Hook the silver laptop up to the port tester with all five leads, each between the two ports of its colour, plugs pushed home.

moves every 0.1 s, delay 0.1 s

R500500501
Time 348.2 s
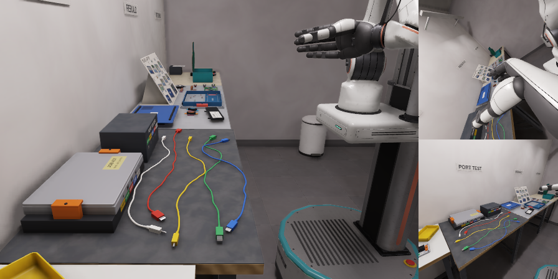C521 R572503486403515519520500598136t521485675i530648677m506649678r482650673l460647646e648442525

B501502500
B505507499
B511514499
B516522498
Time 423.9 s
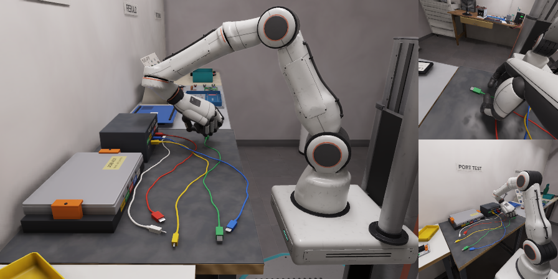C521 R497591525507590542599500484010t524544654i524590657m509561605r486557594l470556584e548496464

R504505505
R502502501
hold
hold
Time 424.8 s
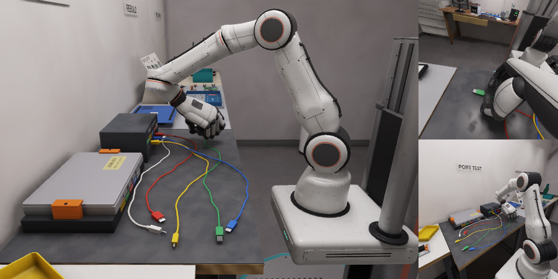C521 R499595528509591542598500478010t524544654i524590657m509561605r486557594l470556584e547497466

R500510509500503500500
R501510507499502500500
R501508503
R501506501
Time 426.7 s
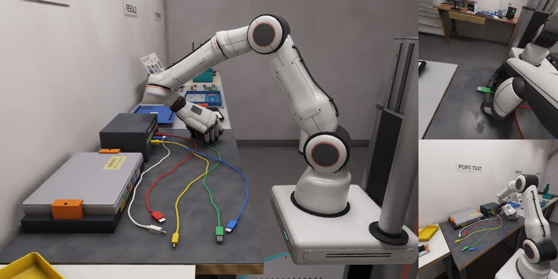C521 R499601531511591540597500474002t525549654i526582656m509561604r486557593l470556584e543500470

Rt501512496i502489495m500500495r500500496l501501496
Rm500500496r500500496
Rm500500496r500501496l501501497
R502498499m500500496r500501496l500501497
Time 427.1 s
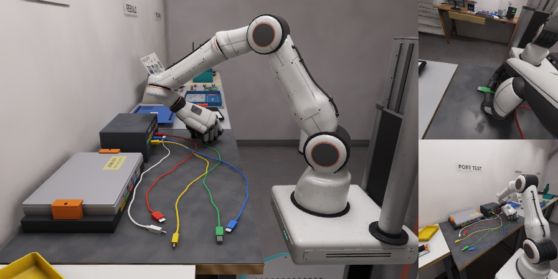C521 R499601531511591540597500474001t525550653i526581656m509562598r486557587l470557578e543500470

R503493499m500500496r500501496l500501497
R503485496500497500500t501510496i502490495m500500496r499501496l500501497
R501476490500492500500t500506498i501494497m500501496r499501496l500501497
R498473483500484500500t500504498i501495498m500501497r499501497
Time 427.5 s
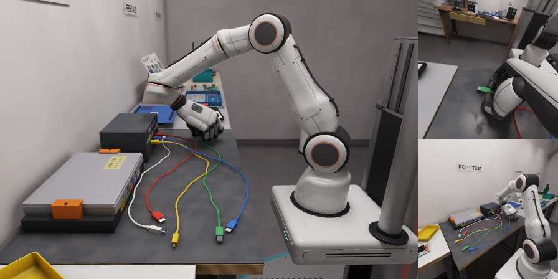C521 R500598531510591540597500476000t525550654i526582656m509562593r486558582l470558575e545499469

R494477479501476500500t500505498i501494497m500502498r500502498l500501499
R491483476501471499500t500507497i501492496
R489486474501469499500t501509497i502491496m500501499r500502499
R488489475501470500500t501510496i502490495
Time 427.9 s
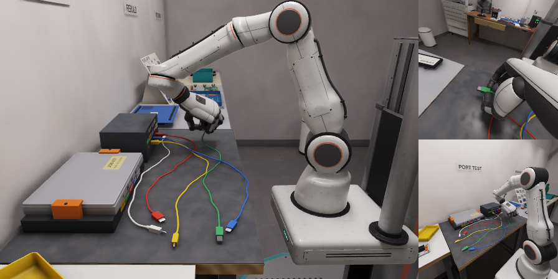C521 R497588522496591542600500510002t525550654i526582656m509564589r486560580l469559572e557491459

R486492475500470500500t501511495i502489494
R485494475500469500500t501512495i502488494
R484495475500470500500t501513495i503487494
R483496474500470500500
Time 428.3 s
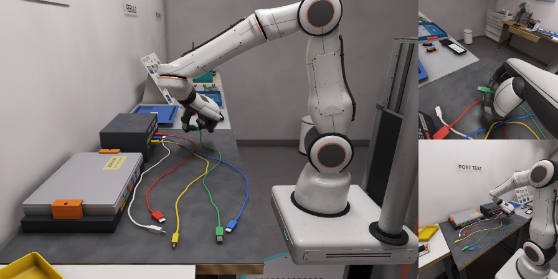C521 R489585511478590537585499553001t525550654i526582656m509564589r486561579l469559572e571487451

R482498473500469500500
R481499473500470500500
R480501473500470501500
R477503473500470501500
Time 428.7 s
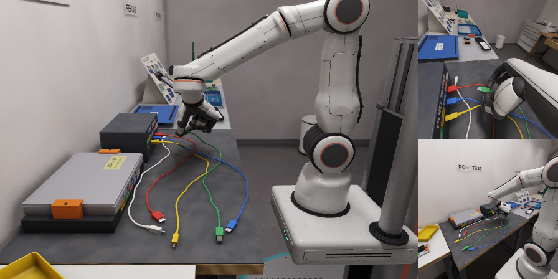C521 R481584499465591524552498585001t525550654i527582657m509564589r486561579l469559572e584486449

R474506471500471500500
R474509472500479500500
R477513478499490501500
R483512486
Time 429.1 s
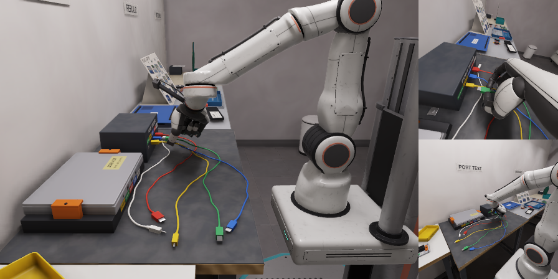C521 R470587485459591509515497599001t525550654i527582657m509564589r486561579l469559572e588486449

R490509494
R496504499
R499502501t501510495i500489494
Rt501506497i500492496l500500499
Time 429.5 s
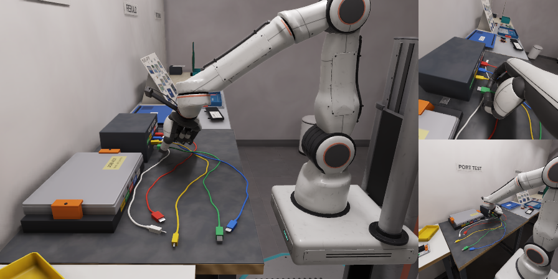C521 R465591481458591508512497599001t525550654i527582657m509564589r486561579l469559572e582486448

Rt501505498i500494497
hold
Rl501500500
R500499500t501509497i501491496l501500501
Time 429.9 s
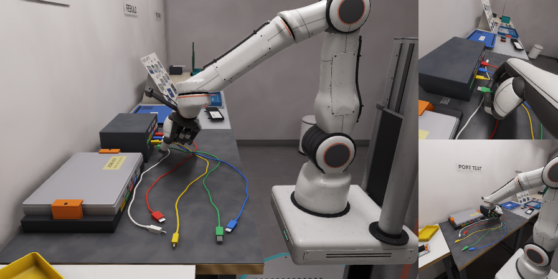C521 R465591481458590507512498599002t525550654i526581657m509564589r486561579l468559572e582486448

R498499500500500499500t501510496i502490495
R496499500500501498500t501511496i502489495
R494498501500501497500
R494498501500501497500
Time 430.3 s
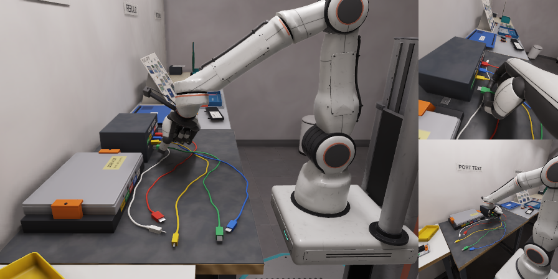C521 R464591481459591508513498599001t525550654i526581657m509564589r486561579l469559572e581486448

R495499501500501497500
R497499500
hold
hold
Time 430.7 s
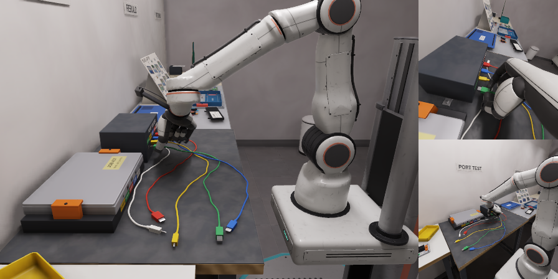C521 R462591481463593508514497599001t525550654i526581657m509564589r486561579l469559572e577486448

hold
R500499501
R498499501
R497499500
R498500500
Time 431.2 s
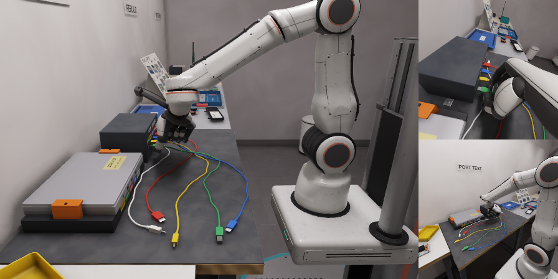C521 R461591481463593508514497599001t525550654i526581657m509564589r486561579l469559572e577486448

R499500501
R499500501
hold
R499499500
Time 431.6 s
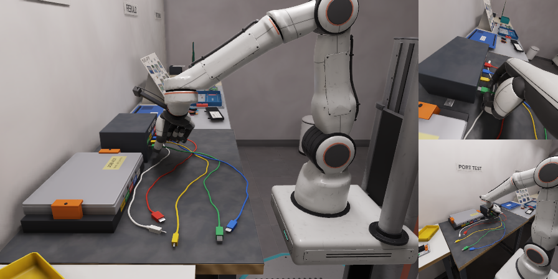C521 R460591482463593508514497599001t525550654i526581657m509564589r486561579l469559572e576487448

R498499500
R498500500
R497500500t502514494i503486493
R496500500t502516493i503484492
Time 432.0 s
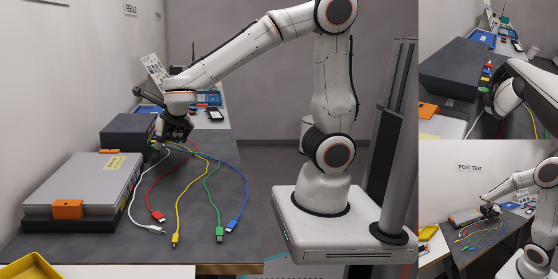C521 R460591481463593508514497599001t524550654i526581657m509564589r486561579l469559572e575487448

R496500500t503518492i504482490
R496500500t503520490i504480488
R496500500t503521489i502478486
R496500500t503522488i500477486
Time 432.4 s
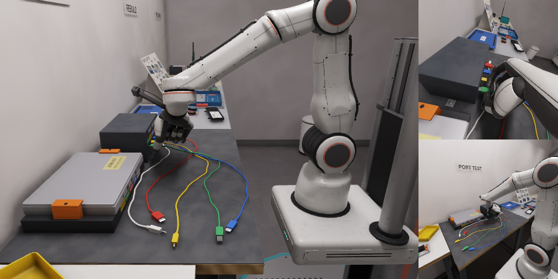C521 R459591482463592508514497599000t524551654i528582657m509564589r486561579l469559572e575487448

R497500500
R497500500
R496500500
R496500499
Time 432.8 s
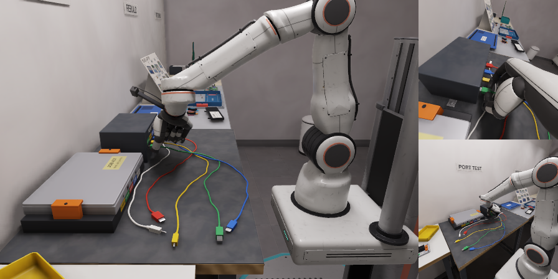C521 R458591481463592508514497599001t523551654i525582657m509564589r486561579l469559572e574487448

R495500499
R494500499
R494500499
hold
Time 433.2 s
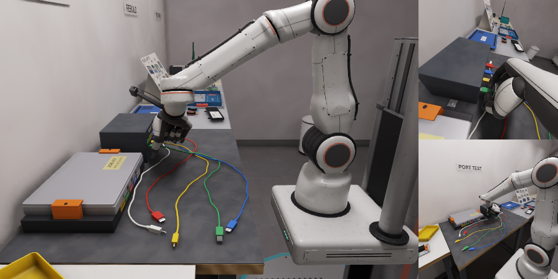C521 R458591481463592509515497599001t522551654i525582657m509564589r486561579l469559572e573487448

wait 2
R494501499502499500500
R493501499504499500500
R493502498505499499500
R492501498505499500500
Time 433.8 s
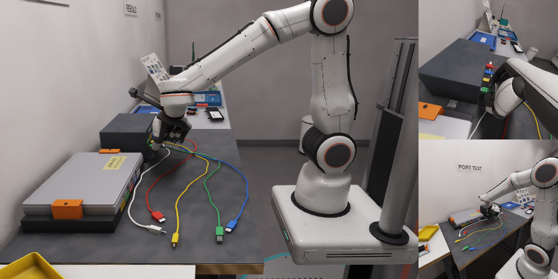C521 R458591481463592511515494599000t522551654i525582657m509564589r486561579l469559572e572487448

R491501498505499500500
R490501498504498500500
R491501498503499500500
R491501498502499499500
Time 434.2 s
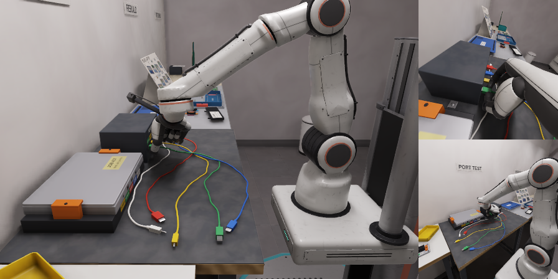C521 R457591481462591517515488598000t522552654i525582658m509564589r486561579l469559572e570487447

hold
hold
R491501499501498500500
R490501499
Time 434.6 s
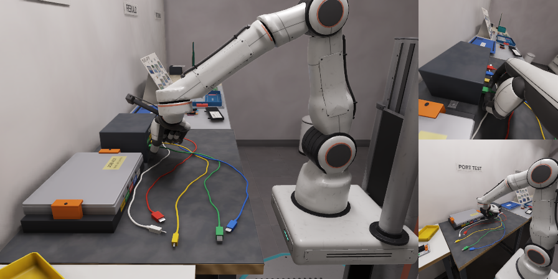C521 R457591481463591519515486598000t522552653i525583658m509564589r486561579l469559572e569488447

hold
R490501499
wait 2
R495500500500499500500t503511495i503487493
R500500500500500500500t501500500i500499500
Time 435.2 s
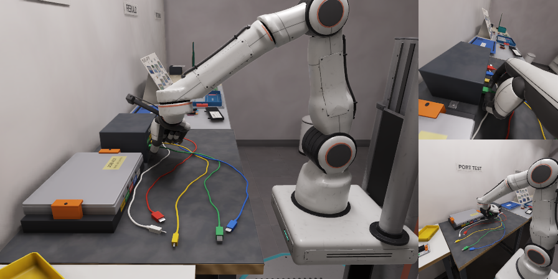C521 R457591481462591519515486598000t521552653i525583658m509564589r486561579l469559572e569488447

R500500500t500499500i500501500
R500499500t499498500i499501500
R501497500t500498500i500501500
R504493499t500497500i500502500
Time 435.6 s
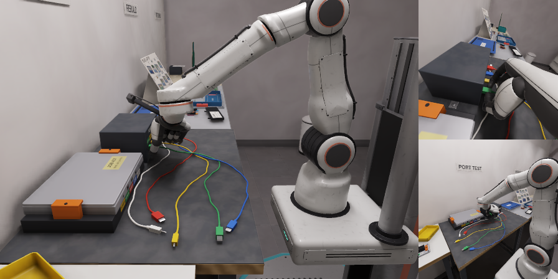C521 R457591481462590518515487598003t521550654i525585658m509564589r486561579l469559572e570487447

R511483495499498500500t501495500i499505498m500499506r500498505l501498504
R517474490497495501500t502497501i500504498m500499508l500498504
R522467481493490502500i500501499m500499508r500497510l501497508
R525466472490486502500t502499501m500500508l500499505
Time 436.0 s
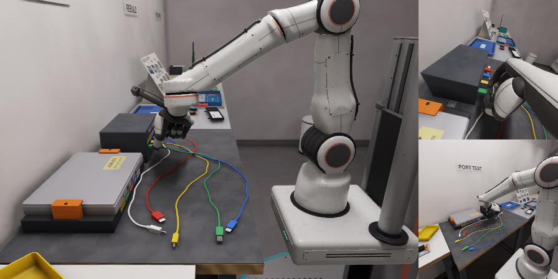C521 R461584479460591516512488599009t522546654i525589657m509563594r486559583l469558575e579486448

R522470473492488501500m500499508r500500505l501500504
R516479479495493500500m500498505r500500503l501500502
R509487487497496500500m500500503r500500503l501500502
R505493494m500501502l500500502
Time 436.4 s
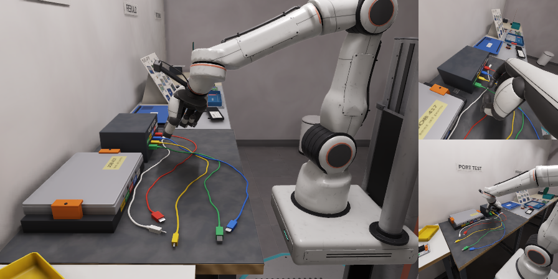C521 R469572468457590500496499600009t524545655i525589657m509561604r486558591l469557581e601487451

R502498498r500500502l500500502
hold
Rl501499501
Rl501499501
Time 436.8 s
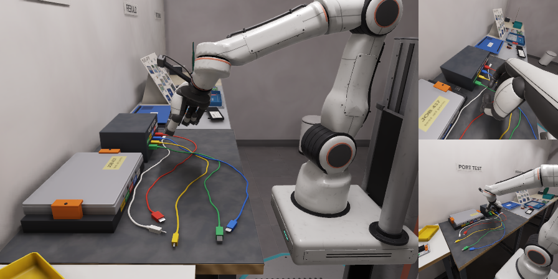C521 R471570466457590498495500600009t524545655i525589657m509562605r486558594l469556584e603487451

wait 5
B500497500
B499486499
B499471498
B498457498
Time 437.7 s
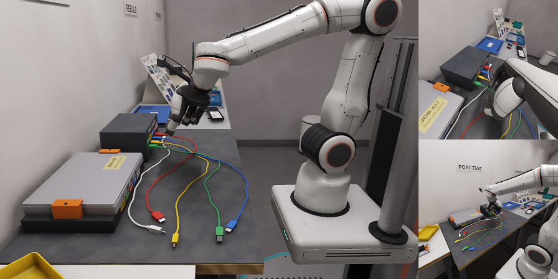C521 R471570467457590498495500600009t524545655i525589657m509562605r486557594l470555585e603487454

B498448497
B497446497
B497449497
B498458497
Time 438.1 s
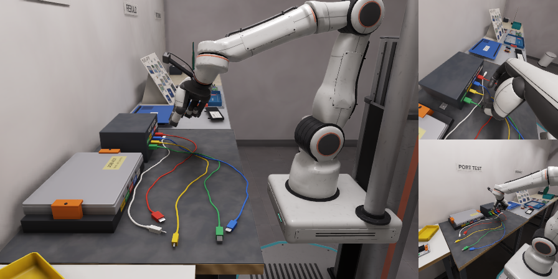C521 R472570490457590498496500600009t524545655i525589657m509562605r486558594l470555585e603487475

B499470498
B500486499
hold
hold
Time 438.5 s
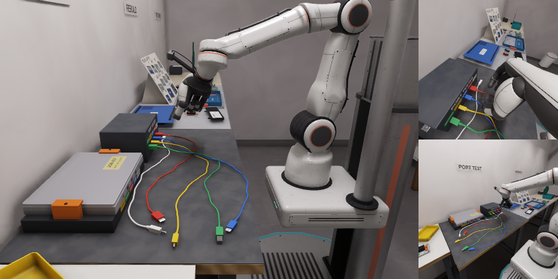C521 R472570505457590498496501600009t524545655i525589657m509562605r486558594l470555585e604487488

hold
hold
R500500497t500502500i500498500
R501500491500499500500t500502499i500498499
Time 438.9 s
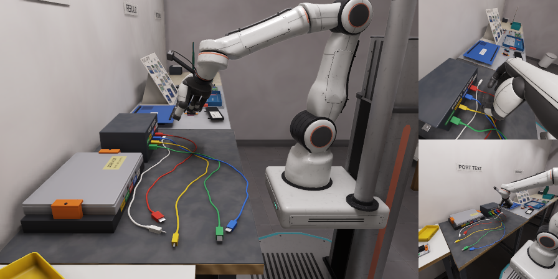C521 R472570504457590498496500600009t524545655i525589657m509562605r486558594l470555585e604487488

R501501479502495501500t501509497i501491496m500500497r500500497l500501498
R501503468503490502500t500503500i500497500m499500500r500499500l500501500
R501504464506482504500t501505498i501494498m500500499r500500498l500500499
R501503465509475507500t500497502i500501502m500500502r500500501l500499501
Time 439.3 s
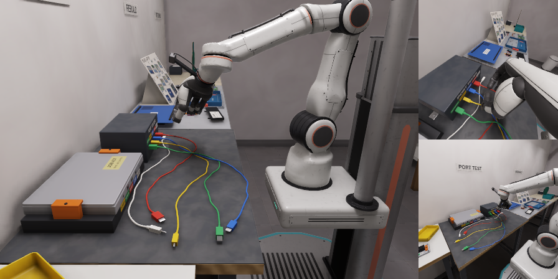C521 R472571496456590498489497599000t525551653i526583655m509562603r486557592l470556583e605488490

R501504465510473508500t500501499i500497499m500500501
R501504463509472508500t499498502i499502502
R501504461508471508500m500500501
R502503470506477506500i500502501
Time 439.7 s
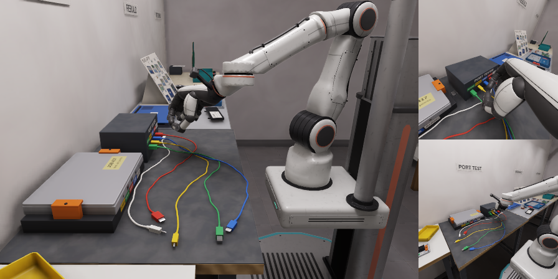C521 R472573480449586493454480586000t525551653i526582656m509562605r486557593l469555584e613490496

R501502486t500499500
R500500497
R500500500499499500500
hold
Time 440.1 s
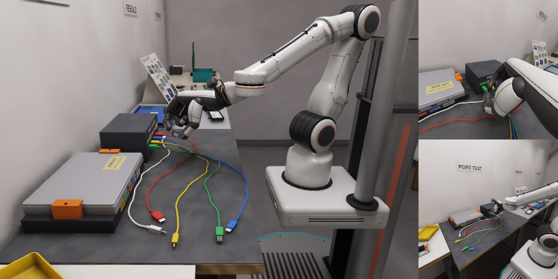C521 R473574471446583487439472574002t524549655i526584657m509562606r486557593l469555584e617492499

hold
R500498498
R500497494500499500500
R500498489501496501500
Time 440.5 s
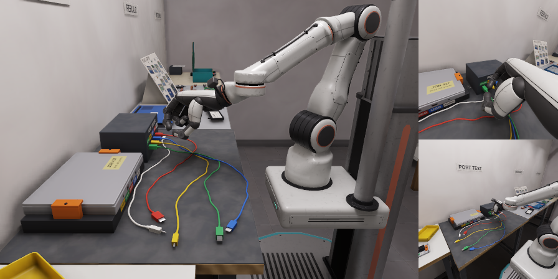C521 R473573471446583486439473574002t524549655i526584657m509562606r486557593l469555584e617492499

R500499491501496501500
hold
hold
hold
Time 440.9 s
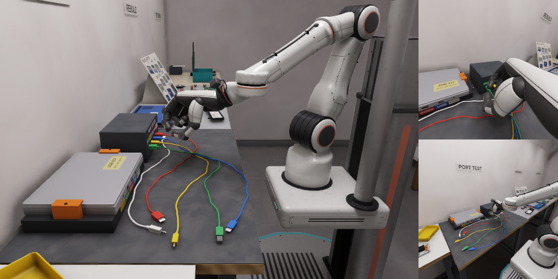C521 R473573467446583485436471571003t524549655i526584657m509562606r486557593l469555584e617492500

R500500497
R499499490
R498499477
R498500465
R499502452
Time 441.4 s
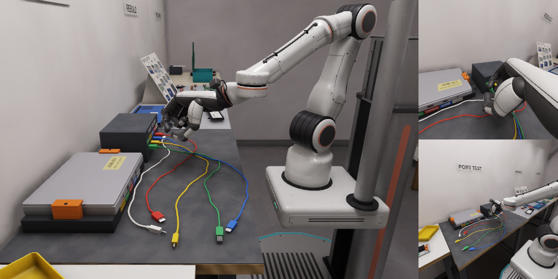C521 R472572462446583485436471571003t524549655i526584657m509562606r486557593l469555584e613491500

R499504443500497500500
R499505445502487501500
R499506452504477503500
R500506458505471503500
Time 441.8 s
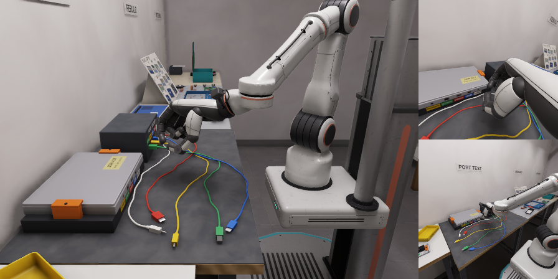C521 R472574440446583483432469566003t524549655i526584657m509562606r486557593l469555584e599487496

R501506462506469503500
R501505464507469502500
R501506465507470500500
R500506465508470498500
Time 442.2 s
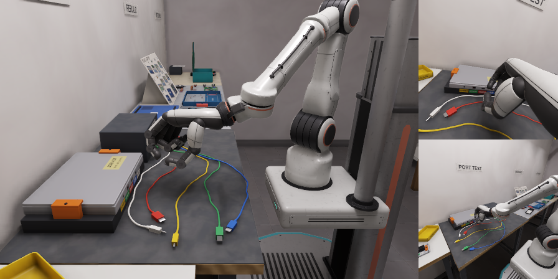C521 R473577422454583470412461528003t524549655i526584657m509562606r486557593l469555584e600487496

R500507467509471497500
R500507469510472496500
R500506472511473496500
R500503479509478497500
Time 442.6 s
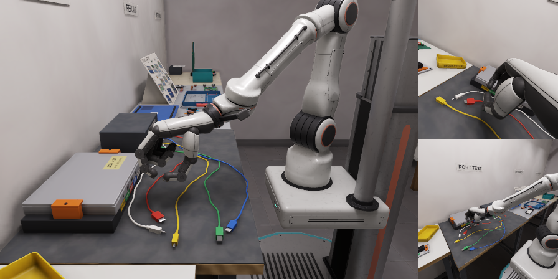C521 R474581406471590466408464483003t524549655i526584657m509562606r486557593l469555584e595486491

R501501486506485498500
R501498489503488499500
R501499489503488499500
R500501488505486499500
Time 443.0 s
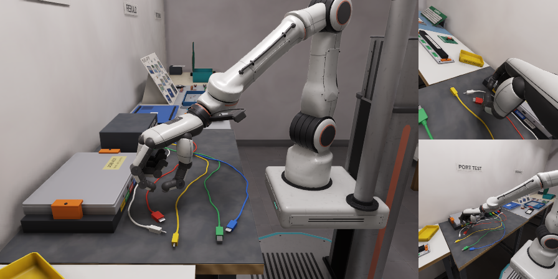C521 R474584399483594471415471456003t524549655i526584657m509562606r486557593l469555584e588486486

R499504483508481498500
R498507479511475497500
R498509479513473496500
R498509482513475496500
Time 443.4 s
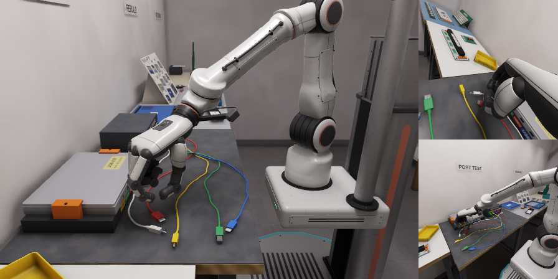C521 R474586392493598480431480431003t524549655i526584657m509562606r486557593l469555584e578486480

R498510486512479497500
R498510490510483498500
R498508495506491499500
R498505499
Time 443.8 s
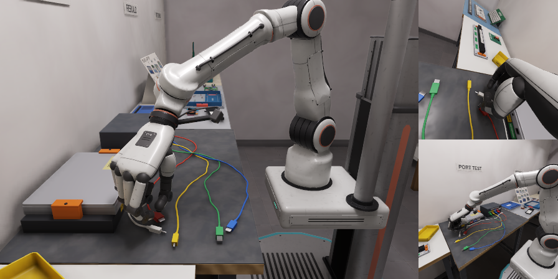C521 R474591386501600498457499410003t524549655i526584657m509562606r486557593l469555584e565490471

R500501500
hold
hold
hold
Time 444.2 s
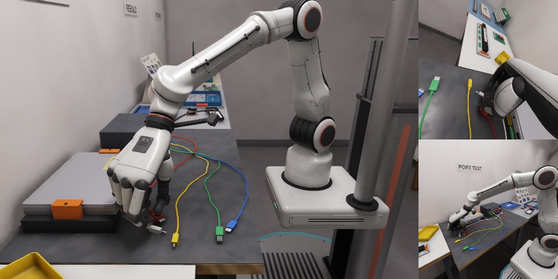C521 R473592385501600500458500409003t524549655i526584657m509562606r486557593l469555584e563491470

hold
hold
hold
R501498501
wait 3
R503504501500499500500
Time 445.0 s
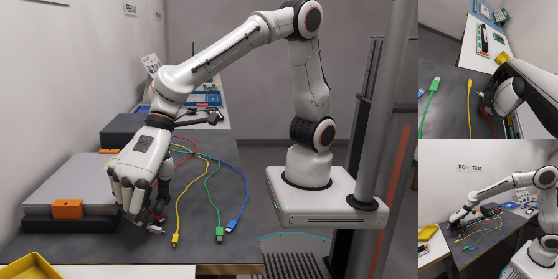C521 R473592385501600500458500409003t524549655i526584657m509562606r486557593l469555584e563491470

R505509501
R505514502500499500500
R504515502499499501500
R503511501
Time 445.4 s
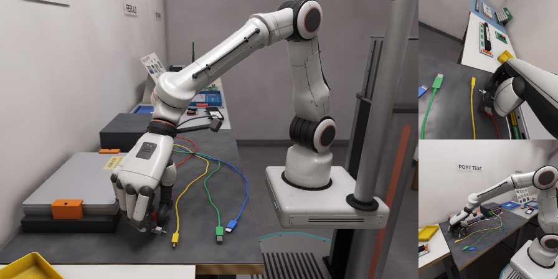C521 R475597386501600500460500409003t524549655i526584657m509562606r486557593l469555584e563491470

R502507501500500500500
hold
hold
hold
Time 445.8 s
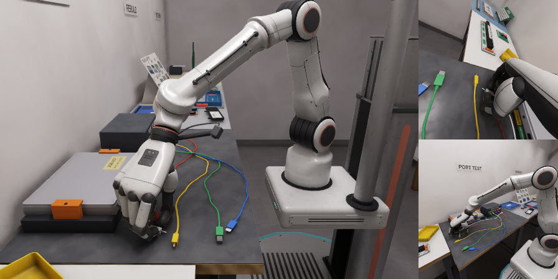C521 R475600386501600499460500408003t524549655i526584657m509562606r486557593l469555584e562491470

Rt500505500i500495500
R501498500
Rt500505500i500495500
Rt500503500i501494500
R500499500500503500500t500500499i500498498m500500499
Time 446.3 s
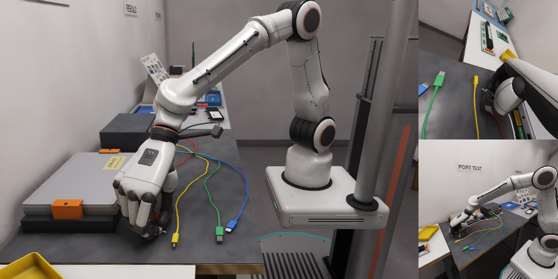C521 R475599386501600499460500408000t524553655i526580657m509562605r486557593l469555584e562491470

R499499500500506500500t501502498i501496497m500500497r500500497l501501498
R498500498500512500500m500499495r500500496l501501496
R497499497500517500500t501505498i501496498m500500495r500500496
R496499496500520501500i501495498m500500495r500500496l500501496
